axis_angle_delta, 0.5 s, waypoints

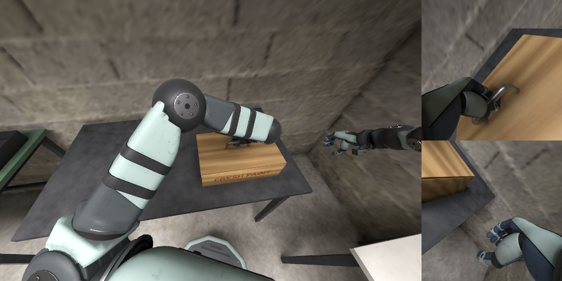R 595 -379 154, 1 -1 -100, 92 40 1, 30, tips 13 18 104, 18 61 105, 3 60 105, -11 61 102. L 538 -11 140, -2 0 -100, -90 -44 2, 0, tips 11 -37 103, 17 -43 105, 3 -37 104, -11 -42 102. Base. Camera 129 16 623, 63 16 -76, 25 -97 0

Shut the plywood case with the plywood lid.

right position: 0.0 0.0 0.0; rotation: -0.84 0.55 0.04 0.1; gripper: 3.1; thumb: 0.0 0.0 0.0; index: 0.0 0.0 0.0; middle: 0.0 0.0 0.0; ring: 0.0 0.0 0.0
left position: 0.0 -0.1 0.2; rotation: -0.10 -0.41 0.91 0.1; thumb: 0.0 -1.6 -0.7; index: 0.0 0.8 -0.4; middle: 0.2 0.6 -0.4; ring: 0.0 0.0 0.0
base: 0.0 0.0 0.0
